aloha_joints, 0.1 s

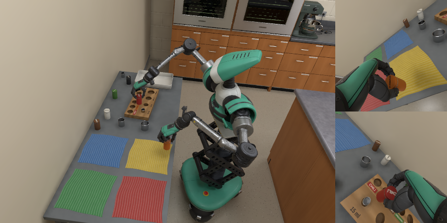R joints -35 136 35 101 88 -43 57, 593 -245 149, -1 0 -100, 100 -5 -1, 33, tips 15 21 124, 24 69 125, 6 70 125, -10 43 56, -22 42 51. L joints 95 77 -73 127 74 -73 41, 471 241 183, 0 1 -100, -98 17 0, 33, tips 15 -20 124, 23 -67 125, 6 -68 126, -10 -43 56, -22 -42 51. Torso joints 229. Base. Camera 700 1222 1190, -17 -76 -62, -98 16 7
[1.664, 1.351, -1.282, 2.211, 1.292, -1.278, 0.716, 0.34, 0.015, -0.020, 0.124, 0.023, -0.067, 0.125, 0.006, -0.068, 0.126, -0.010, -0.043, 0.056, -0.022, -0.042, 0.051, -0.611, 2.371, 0.608, 1.760, 1.530, -0.750, 0.987, 0.34, 0.015, 0.021, 0.124, 0.024, 0.069, 0.125, 0.006, 0.070, 0.125, -0.010, 0.043, 0.056, -0.022, 0.042, 0.051, 0.229, 0.000, 0.000, 0.000]

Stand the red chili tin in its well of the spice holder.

[1.662, 1.352, -1.283, 2.211, 1.291, -1.274, 0.715, 0.18, 0.016, -0.038, 0.120, 0.022, -0.058, 0.122, 0.006, -0.060, 0.122, -0.010, -0.042, 0.056, -0.022, -0.042, 0.051, -0.772, 2.428, 0.755, 1.603, 1.511, -0.795, 0.979, 0.19, 0.016, 0.038, 0.120, 0.023, 0.061, 0.124, 0.006, 0.061, 0.122, -0.011, 0.043, 0.056, -0.021, 0.041, 0.052, 0.230, 0.000, 0.000, 0.000]
